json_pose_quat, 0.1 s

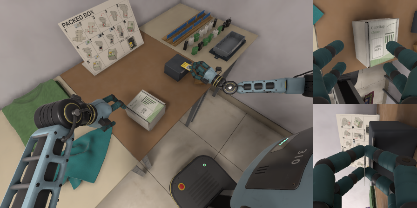R 572 -249 86, 99 16 0, 0 -1 -100, 0, tips 19 -5 129, 19 5 128, -19 5 129, -19 -6 129. L 521 233 196, 25 -46 -86, 16 -85 50, 57, tips 18 37 131, 19 -37 131, -19 -37 132, -19 37 131. Base. Camera 233 244 654, 41 -29 -86, -61 -79 -2
{"right": {"position": [0.572, -0.249, 0.086], "rotation": [0.538, -0.541, 0.456, -0.459], "gripper": 0.000, "thumb": [0.019, -0.005, 0.129], "index": [0.019, 0.005, 0.128], "middle": [-0.019, 0.005, 0.129], "ring": [-0.019, -0.006, 0.129]}, "left": {"position": [0.521, 0.233, 0.196], "rotation": [0.250, 0.957, 0.110, 0.100], "gripper": 0.057, "thumb": [0.018, 0.037, 0.131], "index": [0.019, -0.037, 0.131], "middle": [-0.019, -0.037, 0.132], "ring": [-0.019, 0.037, 0.131]}, "base": [0.000, 0.000, 0.000]}

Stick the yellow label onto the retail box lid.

{"right": {"position": [0.572, -0.249, 0.108], "rotation": [0.538, -0.540, 0.456, -0.459], "thumb": [0.019, -0.008, 0.130], "index": [0.019, 0.008, 0.129], "middle": [-0.019, 0.006, 0.129], "ring": [-0.019, -0.007, 0.129]}, "left": {"gripper": 0.063, "thumb": [0.018, 0.040, 0.131], "index": [0.019, -0.040, 0.131], "middle": [-0.019, -0.039, 0.131], "ring": [-0.019, 0.039, 0.131]}}
